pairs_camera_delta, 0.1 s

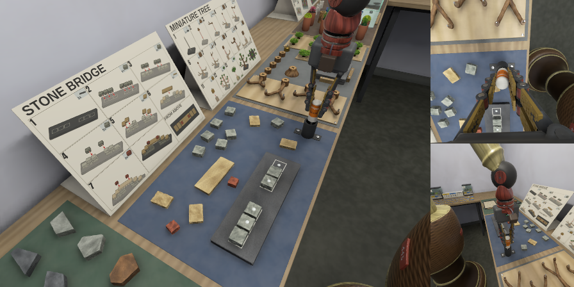R 278 -104 720, 3 71 70, 86 34 -38, 24. Base. Camera 545, -4 -72 -70

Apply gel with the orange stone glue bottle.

position x=+0 y=+2 z=+1 rotation rx=+0.1 ry=+0.0 rz=+0.0 grip=-3 | base forward=+0 left=+0 turn_left=+0.0
